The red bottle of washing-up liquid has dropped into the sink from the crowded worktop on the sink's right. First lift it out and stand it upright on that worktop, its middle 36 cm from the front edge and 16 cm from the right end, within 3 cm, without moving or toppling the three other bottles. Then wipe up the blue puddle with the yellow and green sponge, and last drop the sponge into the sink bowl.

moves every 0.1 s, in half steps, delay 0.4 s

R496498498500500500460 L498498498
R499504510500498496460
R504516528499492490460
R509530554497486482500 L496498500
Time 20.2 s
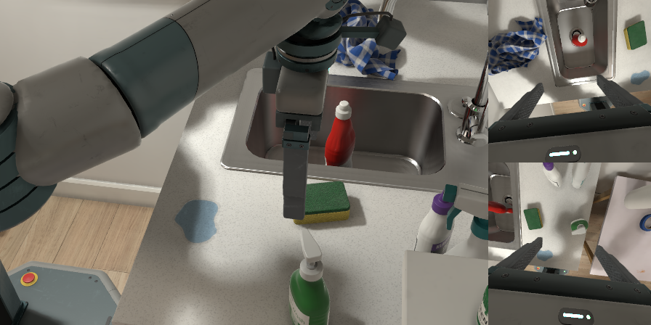C545 R515639391500600500484500401128e445583342 L517646511500600500484500401128e463592576

R514544575497480474500
R517554593498476470500
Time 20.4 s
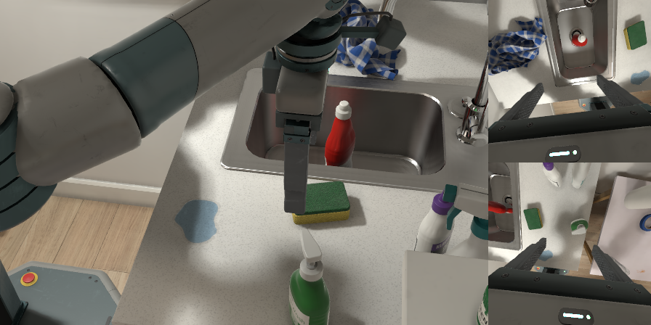C545 R515639391500600500484500401088e445583342 L517646511500600500484500401128e463592576

R520558601500472466500
R520560607502472464500
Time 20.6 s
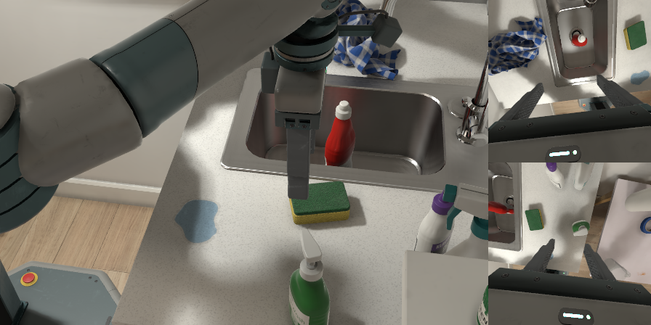C545 R516642395505600499487500401070e446584343 L517646511500600500484500401128e463592576

R520560609502472464500
R520558609504472464500
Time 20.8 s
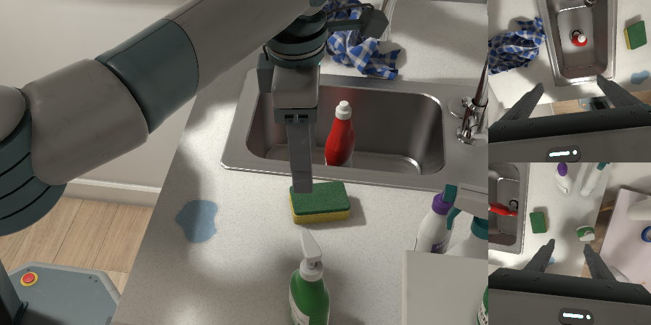C545 R517646402513599499494500400070e447587344 L517646511500600500484500401128e463592576

R518558609506470464500
R518558609508472463500
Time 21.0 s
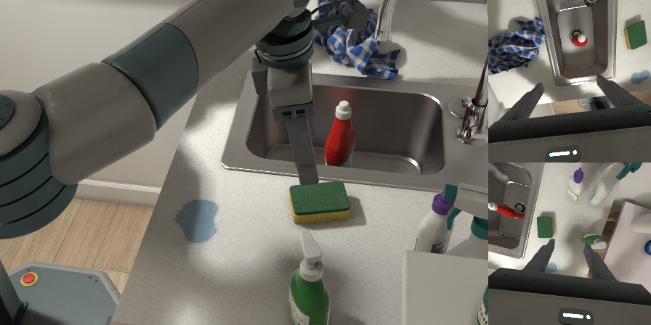C545 R519651411523597500502500400070e449590346 L517646511500600500484500401128e463592576

R518558611508472463500
R518556611510472465500
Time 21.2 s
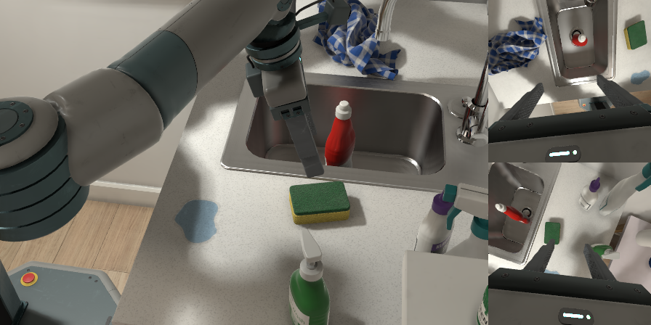C545 R521657421533594503510500401070e450593349 L517646511500600500484500401128e463592576

R516556613510470465500
R516556613512470465500
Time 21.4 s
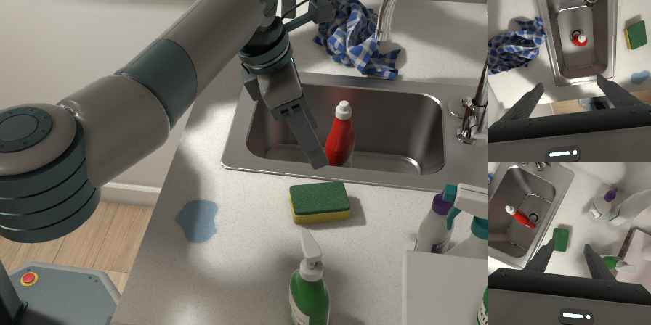C545 R523662430542590508519500402070e452598351 L517646511500600500484500401128e463592576

R514556613514472465500
R514554611516472467500
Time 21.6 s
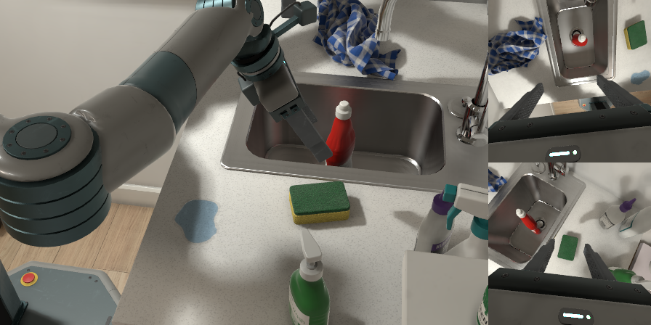C545 R525667440550586513526500404070e453603354 L517646511500600500484500401128e463592576

R514554611516472467500
R514554607516472469500
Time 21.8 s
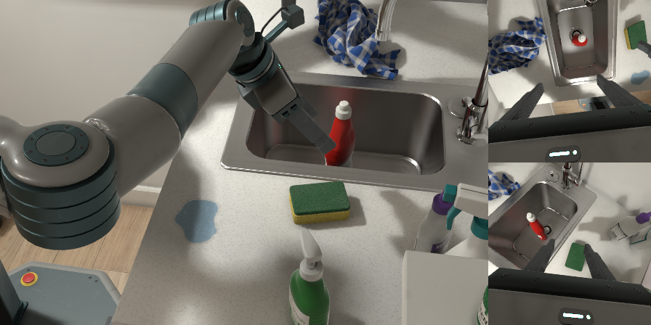C545 R527672449557580521535500406070e455609358 L517646511500600500484500401128e463592576

R512552605518474469500
R511544588517478475500
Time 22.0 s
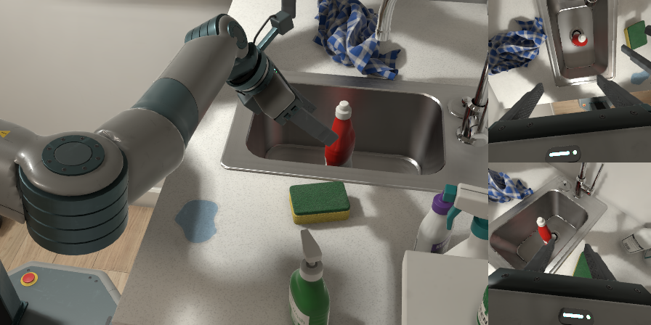C545 R528676459562573529542500409070e455616361 L517646511500600500484500401128e463592576

R506532568513482479500
R504518540
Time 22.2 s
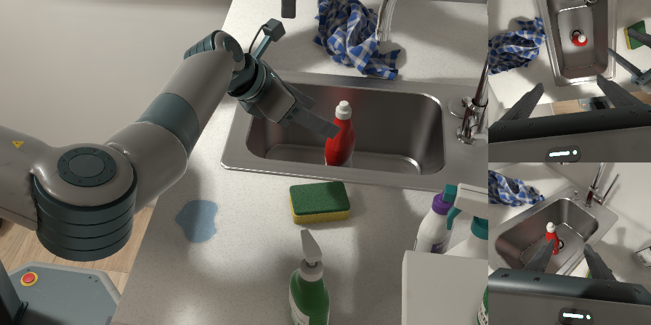C545 R529681469565566537550500413070e455624365 L517646511500600500484500401128e463592576

R501508520506494492500
hold
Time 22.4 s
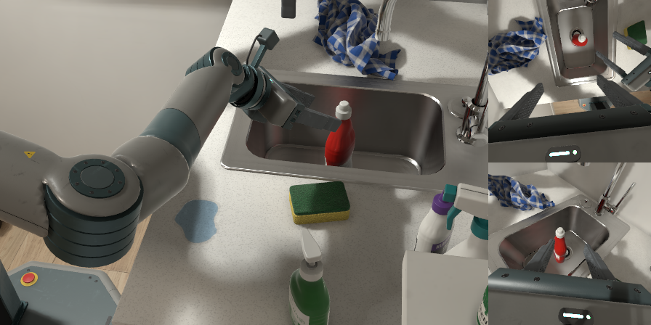C545 R530686477567559545556500417070e454631369 L517646511500600500484500401128e463592576

hold
R498498496500500500500
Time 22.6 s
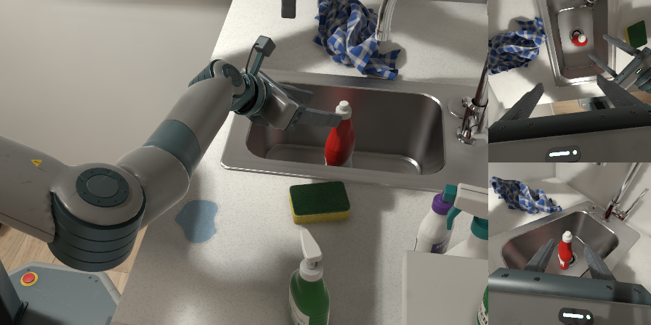C545 R531688482568554549559500419070e453636371 L517646511500600500484500401128e463592576

hold
hold
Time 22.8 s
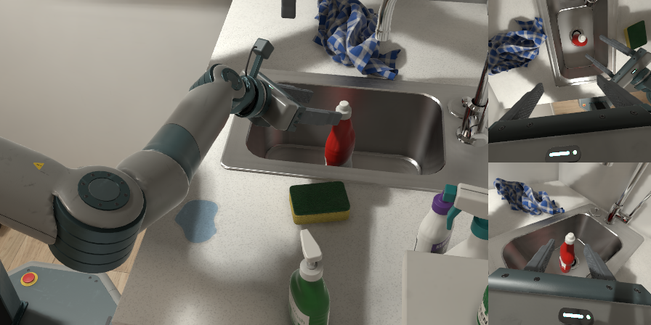C545 R531688483568553551560500420070e453637371 L517646511500600500484500401128e463592576

R513510509
R529522520
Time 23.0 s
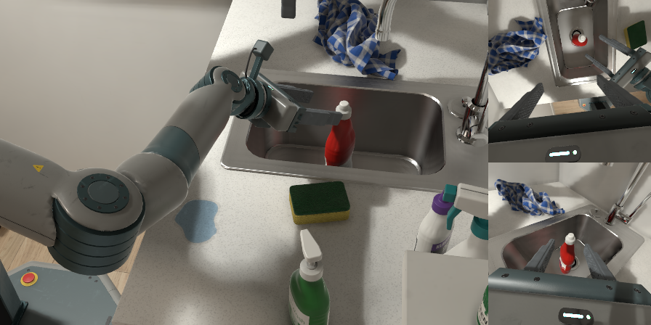C545 R531688483568553551560500420070e453637371 L517646511500600500484500401128e463592576

R548536535
R556542543
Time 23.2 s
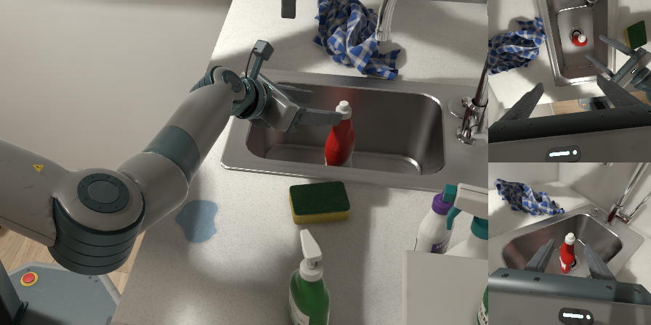C545 R531688483568553551560500420070e453637371 L517646511500600500484500401128e463592576

R552540539
R542530530
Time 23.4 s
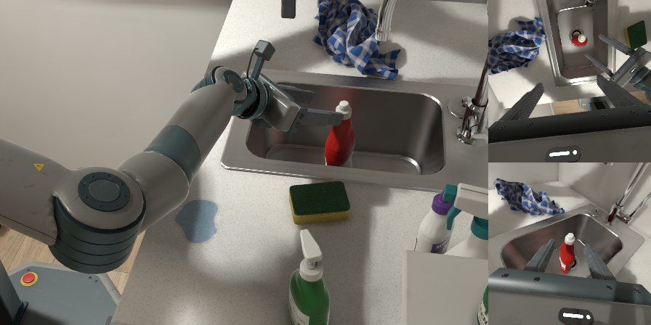C545 R532689484568553551560500420070e453637372 L517646511500600500484500401128e463592576

R523516517
hold
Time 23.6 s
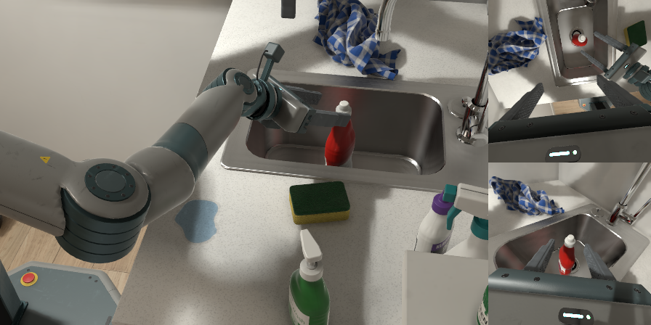C545 R538694488568553551560500420070e454639380 L517646511500600500484500401128e463592576

hold
hold
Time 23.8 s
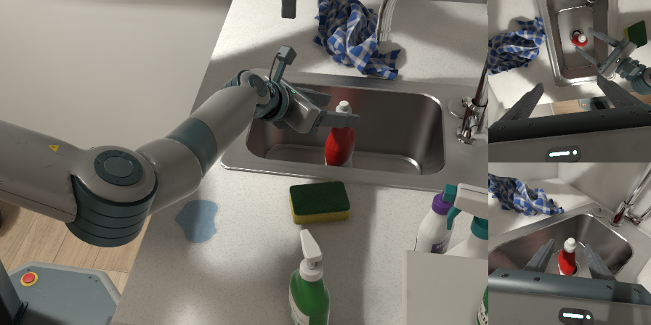C545 R542697491568553551560500420070e455640385 L517646511500600500484500401128e463592576

hold
hold
